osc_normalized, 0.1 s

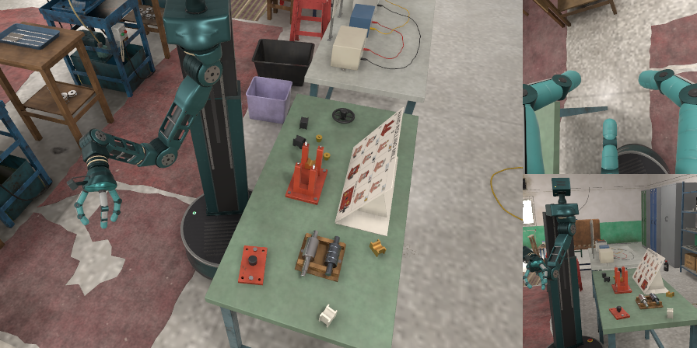R 530 -316 273, 66 -7 -75, -67 -50 -54, 73, tips 0 -45 153, 38 22 153, -39 22 152. Base. Camera 1233 144 1233, -66 2 -75, 6 100 -2

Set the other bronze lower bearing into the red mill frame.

[-0.004, -0.001, 0.003, 0.005, -0.003, 0.002, 0.01, 0.000, 0.000, 0.000, 0.000, 0.000, 0.000, 0.000, 0.000, 0.000, 0.195, 0.000, 0.001]
